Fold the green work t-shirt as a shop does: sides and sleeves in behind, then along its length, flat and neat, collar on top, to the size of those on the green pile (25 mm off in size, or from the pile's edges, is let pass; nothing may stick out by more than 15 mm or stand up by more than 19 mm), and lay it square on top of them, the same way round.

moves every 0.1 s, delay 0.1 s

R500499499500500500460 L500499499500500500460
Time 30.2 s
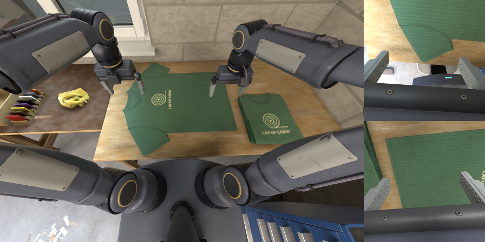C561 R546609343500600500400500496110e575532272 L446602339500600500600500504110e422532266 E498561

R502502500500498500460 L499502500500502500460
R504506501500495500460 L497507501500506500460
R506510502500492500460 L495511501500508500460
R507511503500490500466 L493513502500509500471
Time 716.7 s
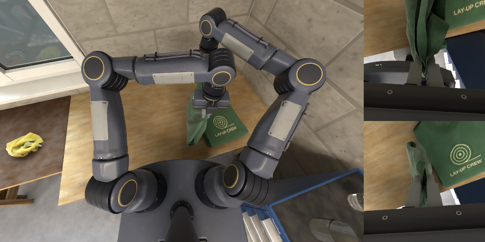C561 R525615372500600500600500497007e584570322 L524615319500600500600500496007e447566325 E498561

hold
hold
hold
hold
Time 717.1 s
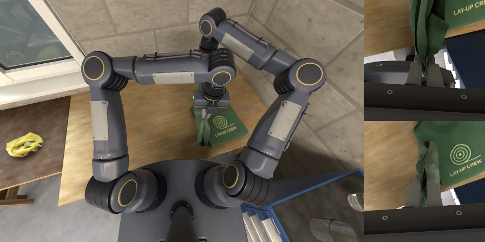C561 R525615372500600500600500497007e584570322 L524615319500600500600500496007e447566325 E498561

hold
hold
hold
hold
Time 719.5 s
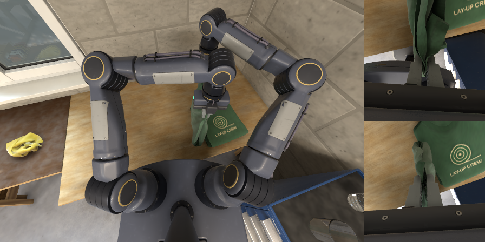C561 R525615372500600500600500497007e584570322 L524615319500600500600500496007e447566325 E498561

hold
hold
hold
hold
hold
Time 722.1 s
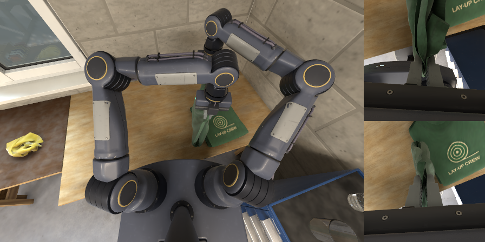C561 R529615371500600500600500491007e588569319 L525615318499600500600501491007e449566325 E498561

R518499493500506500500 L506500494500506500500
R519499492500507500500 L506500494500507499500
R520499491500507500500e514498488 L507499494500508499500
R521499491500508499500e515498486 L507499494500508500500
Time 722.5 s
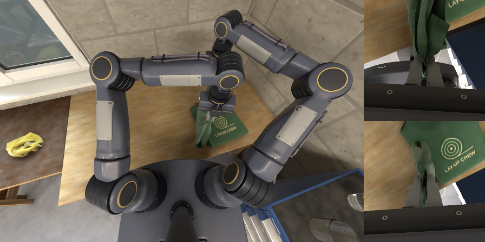C561 R538615368500600500598500481007e593567314 L528615316500600500598500481007e451566325 E498561

R522500490500509499500e514497484 L507500494500508500500
R523499489500509500500 L508500493500509500500
R524499488500509500500 L508499493500509500500
R525499487500510500500 L508499493501510500500e511505502
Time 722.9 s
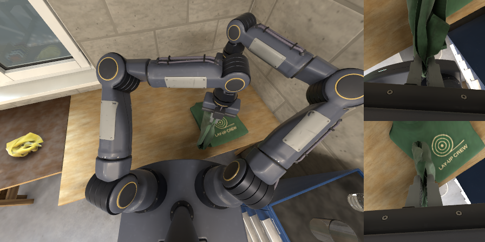C561 R547615365500600500596500470007e600565306 L531615314500600500596500471007e456567326 E498561

R524499487500510500500 L508500494501510500500
R525499486500510500500 L508500494500510500500
R526500485500510499500 L508500494500510500500e509497497
R525499484500510499500 L509500493500510500500e508493494
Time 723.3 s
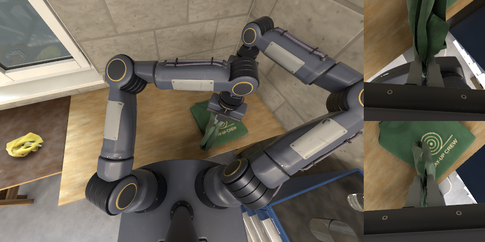C561 R560615359500600500589500455007e606562296 L536615311500600501589501455007e460569326 E498561

R525499484500510500500 L509499494500511500500e509495495
R525499484500511500500 L509499494500511500500
R525500483500511500500e507495475 L509500494500510500500
R524500482500511500500 L508501495500510500500
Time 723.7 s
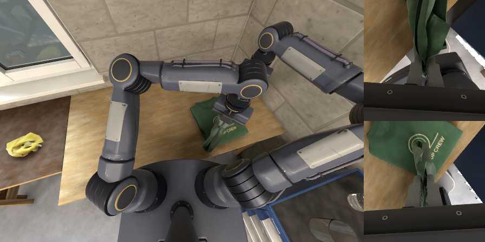C561 R571615353500600500581500442007e609558284 L540615309499600501581501441007e464567324 E498561

R524501482500510500500 L509501495500511500500
R522501482499510499500 L508501495500511499500
R522501482499511499500 L508502495500510499500
R520501483500510500500 L508502496500510500500
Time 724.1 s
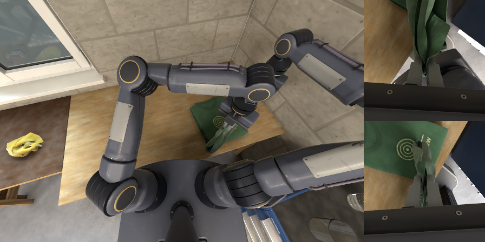C561 R581616346500600500572500431007e610555272 L544616308499600501572501431007e469569324 E498561

R521502482500510500500 L509502496500510500500
R520502482500509500500 L509502496500509500500e512507500
R518501483500509500500 L508502496500509500500e512508500
R516501484500509500500 L507502496500509500500
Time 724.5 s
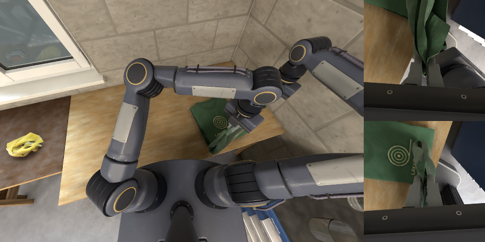C561 R590617339500600500561500421007e609553262 L548617306500600500561500421007e473571324 E498561

R515502484500508499500 L507502496500509500500
R514502485500508499500 L507502497500508500500
R513501485500508500500 L506502497501507500500
R511501486500506500500 L505501498501506500500
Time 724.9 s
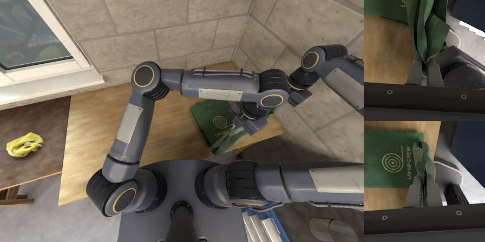C561 R598619331500600500549500413007e608551254 L552619305499600500549500413007e477572323 E498561

R510501487500505500500 L505501497500506500500
R509501489500505500500 L504501497500505499500
R507500491500505500500 L503501498500505499500
R505500493500504500500 L503500498500504500500
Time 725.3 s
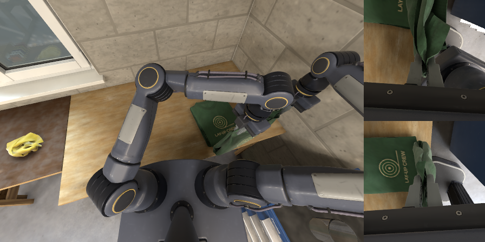C561 R603620326500600500541500409007e607552249 L555620305500600501541501409007e480573322 E498561

R504500494500503500500 L502500498500503500500
hold
hold
hold
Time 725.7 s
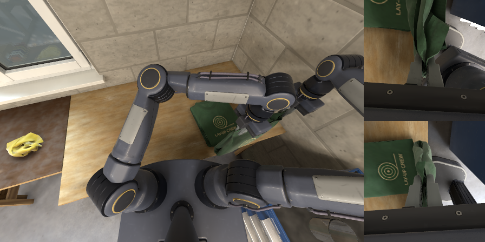C561 R605620324500600500537500407007e607552246 L556620304500600501537501407007e481573322 E498561

hold
hold
hold
hold
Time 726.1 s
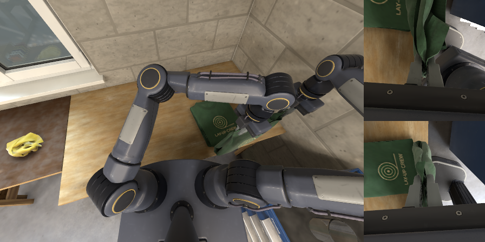C561 R605620324500600500537500407007e607552247 L556620304500600501537501407007e481573322 E498561

hold
hold
hold
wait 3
R499503499 L498503499
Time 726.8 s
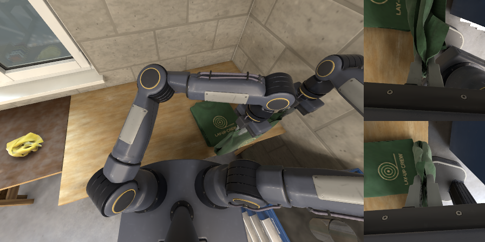C561 R605620324500600500537500407007e607552247 L556620304500600501537501407007e481573322 E498561

R499507500 L498507500
R499509500 L499509500
R500509499 L500509500e503508503
R500509498 L500510499
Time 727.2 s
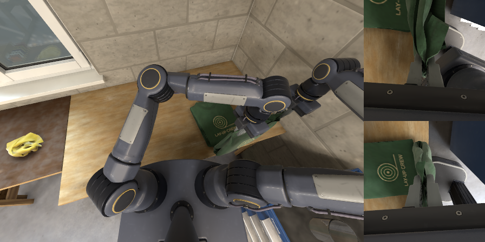C561 R605623325500600500537500407007e608553247 L556623305500600501537501407007e481574323 E498561

R499509499 L499510498
R499509499 L499509499
R499510500 L499510500
R498511502 L498511503
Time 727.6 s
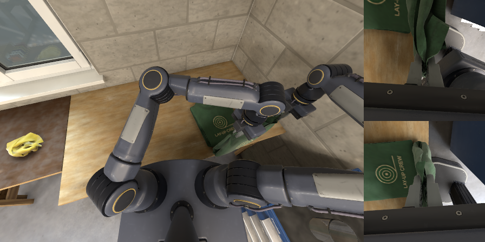C561 R606627325500600500537500407007e609554248 L556627305500600501537501407007e481577324 E498561

R497511505 L497511506
R496508508 L496509508
R496504509 L495505509
R495502511 L494503510
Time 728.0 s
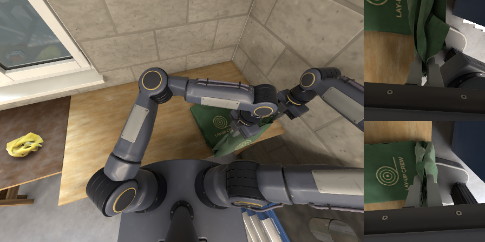C561 R605633328500600500537500407007e611555251 L555633308500600500537500407007e480579326 E498561

R494501513 L494502512e495506505
R493501514 L493501515
R492501515 L492501516
R492501515 L492501515
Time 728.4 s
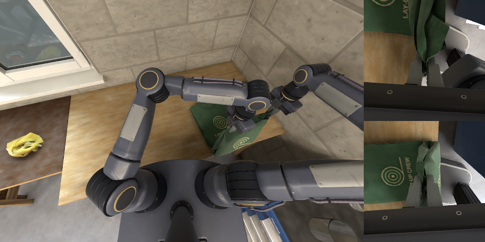C561 R602634334500600500537500407007e613557257 L553634314500600500537500407007e477581328 E498561

R492501515 L492501514
R493502515e506510518 L492502515
R492503515499500499500e506511520 L492503515499500500500
R493503515 L493503515
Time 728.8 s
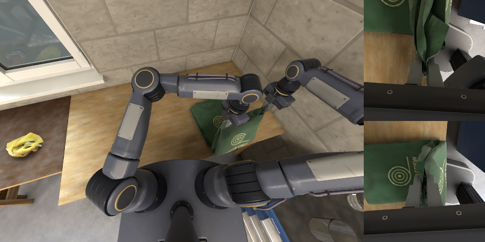C561 R600635341500600499537500407007e615560265 L550635321500600500537500407007e473582329 E498561

R492503515498500499500 L492503515498500499500
R493504515498500499500 L493504515498500499500e491511506
R492504515498501499500 L493505515497500499500e492512506
R492505515497500498500 L493505515497500499500
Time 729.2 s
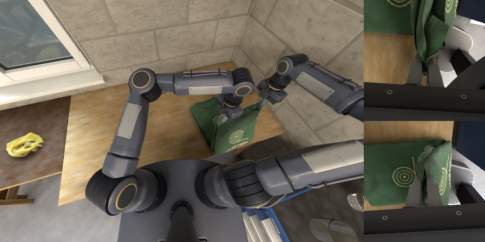C561 R597637348501600496537496407007e616564275 L547637328501600497537497407007e469585331 E498561

R492505515497500498500 L492505516498500499500
R493505515498500499500 L492506515498501499500
R493506514498500499500 L492506515498500499500
R493507514498500499500 L493506514498500499500
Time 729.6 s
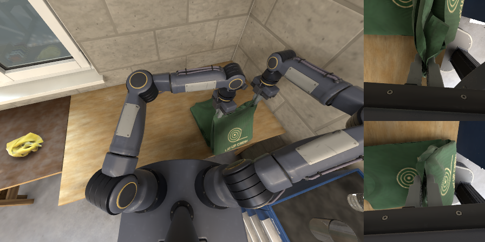C561 R594640355503600492537491408007e616568285 L544640335502600493537492407007e465588333 E498561

R493507515498500499500 L492507514497500499500
R493508515498500499500 L492508515497500499500
R492509515498500499500 L493509515498500499500e495511503
R493509514498500498500 L493510514498500499500e495512503
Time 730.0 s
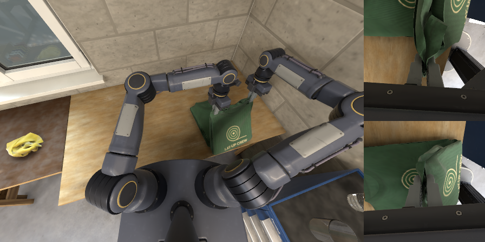C561 R591643361504599489537488408007e614572294 L542643341504599489537488408007e463591335 E498561

R493509513498501498500 L493510513498500499500e496511503
R493509513498501499500 L493510513499500499500e496511503
R493510513 L493510513499501499500e496509502
R494511512499500499500 L494510512498501499500
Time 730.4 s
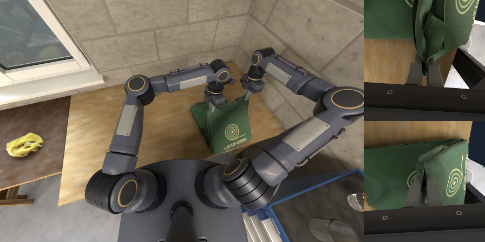C561 R588649368506599485536484408007e611578303 L539648349505599486537485408007e461596336 E498561

R494511512 L494511512
R494510511499500499500 L494511511499500499500
R494511511 L494511511
R494511510499500500500 L494511511
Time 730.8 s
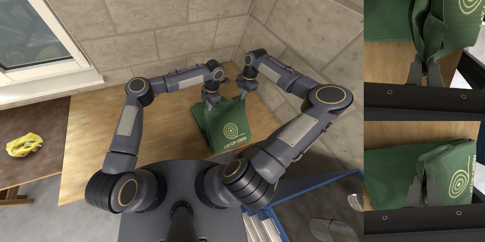C561 R586653373507598483536482409007e608582310 L537653354506598484536483408007e459599336 E498561

R495512510e494516514 L495512510499500500500
R495512510 L494512510
R495512509500500499500 L494512509499500499500
R495512508499500499500 L495512509
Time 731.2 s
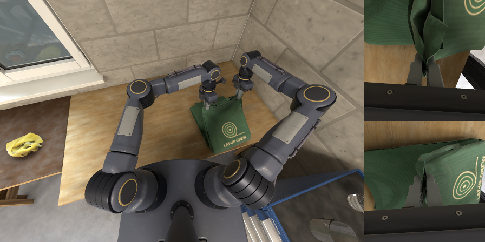C561 R584660379507598482536481409007e605588315 L535659359507598482536481409007e459602337 E498561

R495511508 L495512508
R496512508 L495512508500500500500
R496512508 L496512507e502510500
R496511507 L496511507e502511500
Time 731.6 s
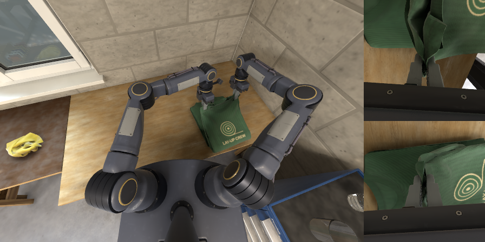C561 R583666383507598481536479409007e602592320 L533665363507598482536480409007e459605337 E498561

R496510507 L496511507
R496510506 L496510506
R496510505500500499500 L496510505
R497510505 L496510505
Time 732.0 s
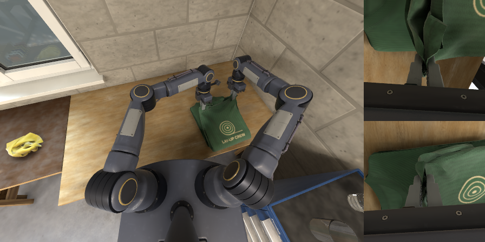C561 R582670386507598481536479409007e599596323 L532670366507598481536480409007e460609337 E498561

R497509505 L497510505
R497509504 L497510504
R497509503 L497509504
R497508504 L497508504
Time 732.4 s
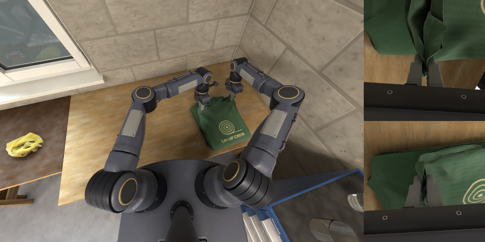C561 R580676388508598481536479409007e597600326 L531675369507598481536480409007e461611337 E498561

R497508504 L497507503
R497507503 L497507502
R498506502500500500500 L498507502
hold
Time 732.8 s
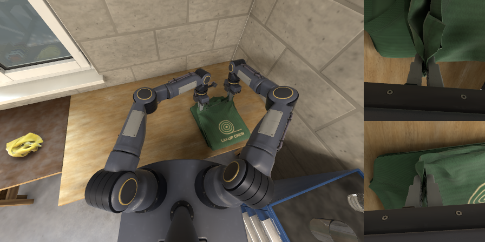C561 R580679390508598481536479409007e595602328 L530679371507598481536480409007e461613337 E498561

L499500500
hold
hold
R499499499
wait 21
R499500501 L498500500
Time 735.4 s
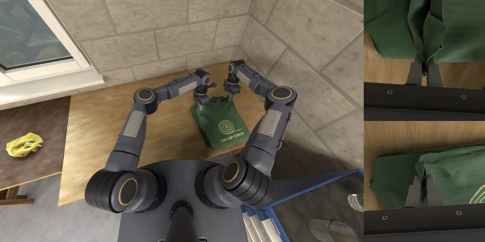C561 R579680391508598480536479409007e594603328 L530679371507598482536480409007e462614337 E498561

R498501503 L497502502499500500500
R496502504 L497503504
R496503505499500500500 L497503504
R496504505 L497504504500500499500
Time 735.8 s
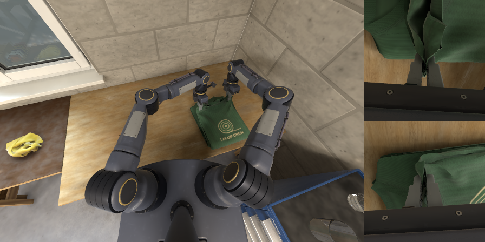C561 R579681392508598480536479409007e592604329 L529681373507598481536479409007e463615337 E498561

R496505505500499499500 L496505505499499499500
R496505505500499499500 L496505505
R496506505 L497506504
R497506505499500499500 L497506504499500500500
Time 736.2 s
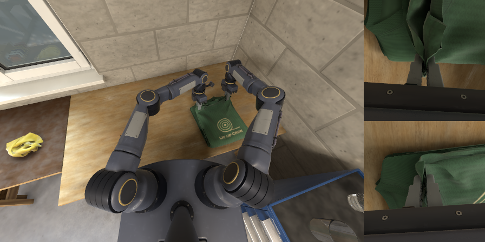C561 R577684395508597479537477410007e588607332 L528683375508598480537478410007e464616336 E498561

R497506505 L496507504499500499500
R497507504 L496507503
R497506503499499500500 L497507503500499500500
R498506502 L498506502
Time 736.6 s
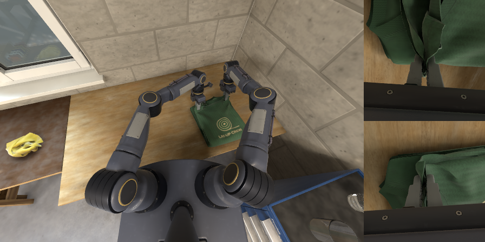C561 R577687397509597478537476410007e583611334 L527687377509597478537477410007e465618336 E498561

R498506501 L498506502500500500500
R498505501 L498505501
R499503501 L498504500
R499502500
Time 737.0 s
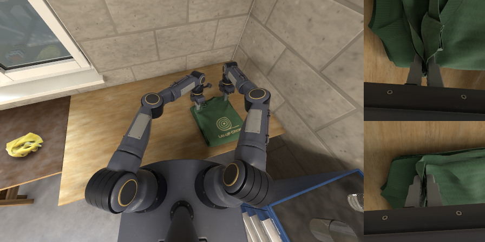C561 R576690399509597477538475411007e580614336 L527689378509597478538476410007e467620335 E498561

R499500499 L499501499
hold
hold
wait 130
R499499499501500500540 L499499499501500500540
